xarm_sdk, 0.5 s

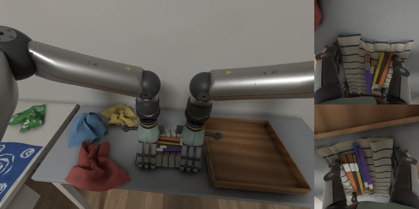R 485 -87 18, -2 0 -100, -100 7 2, 126, tips 0 -75 145, 23 74 147, 0 74 147, -23 74 147. L 483 68 18, -2 1 -100, 100 -2 -2, 126, tips 0 74 145, 23 -74 147, 0 -74 147, -23 -74 146. Base. Camera 139 7 551, 75 7 -65, 9 -100 0
right.set_servo_cartesian([484.7, -86.8, 18.0, 178.6, -0.2, -94.2])
right.set_gripper_position(850)
right.move_thumb(0.0, -75.1, 145.1)
right.move_index(23.0, 73.8, 146.9)
right.move_middle(0.0, 74.0, 146.8)
right.move_ring(-23.0, 74.2, 146.7)
left.set_servo_cartesian([483.1, 67.8, 18.3, -178.6, -0.3, 88.6])
left.set_gripper_position(850)
left.move_thumb(0.0, 74.4, 145.4)
left.move_index(23.0, -74.0, 146.6)
left.move_middle(0.0, -74.3, 146.6)
left.move_ring(-23.0, -74.1, 146.5)
base.move(0.0, 0.0, 0.0)

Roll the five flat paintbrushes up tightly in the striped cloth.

right.set_servo_cartesian([490.5, -87.4, 30.8, 177.7, -0.4, -93.7])
right.set_gripper_position(669)
right.move_thumb(0.0, -59.4, 145.2)
right.move_index(23.0, 55.5, 146.6)
right.move_middle(0.0, 55.7, 146.6)
right.move_ring(-23.0, 55.5, 146.5)
left.set_servo_cartesian([488.7, 67.8, 30.6, -177.9, -0.4, 88.7])
left.set_gripper_position(668)
left.move_thumb(0.0, 59.6, 145.7)
left.move_index(23.0, -55.9, 146.9)
left.move_middle(0.0, -55.8, 147.0)
left.move_ring(-23.0, -55.6, 146.8)
base.move(0.2, 0.0, 0.0)
